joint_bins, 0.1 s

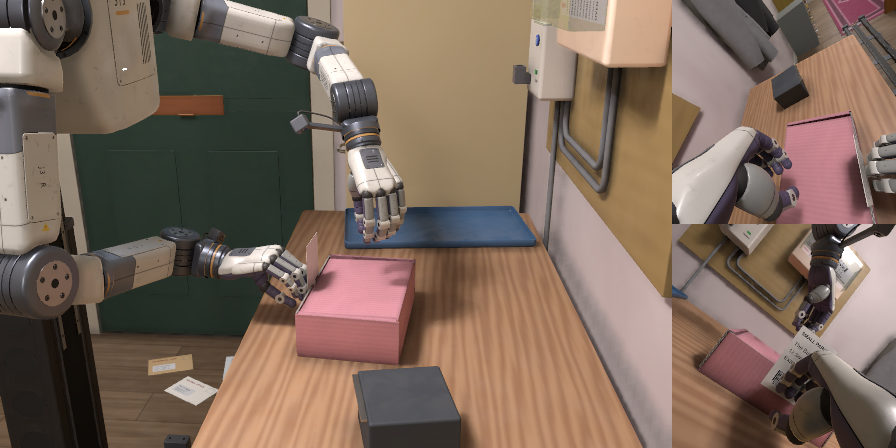R joints -1 16 -72 96 -77 -76 98, 377 -12 815, 67 -6 -74, 74 -8 67, 22, tips 15 28 124, 21 65 126, 4 66 125, -12 66 122, -28 68 109. L joints 73 29 -96 99 66 -46 10, 498 -10 935, -2 6 -100, -42 91 6, 23, tips 15 -28 124, 21 -66 125, 4 -66 125, -12 -68 121, -27 -69 110. Torso joints 797. Base. Camera 569 -1084 1331, -11 94 -34, 99 10 -2

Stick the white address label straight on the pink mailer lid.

128 128 128 128 128 128 128 62 128 128 128 128 128 128 128 128 128 128 128 128 128 128 128 126 128 130 134 117 118 152 66 128 128 128 128 128 128 128 128 128 128 128 128 128 128 128 128 128 128 128
